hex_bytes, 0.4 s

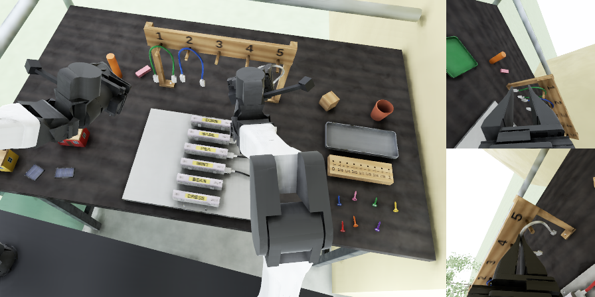R 135 574 524, 14 31 94, 36 87 -34, 3. L -284 569 499, 14 47 87, 46 -81 36, 30. Camera 781, 3 89 45, 100 -3 0

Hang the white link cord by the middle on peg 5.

7E78289468188067ECFFF8037FC8008008008009A7
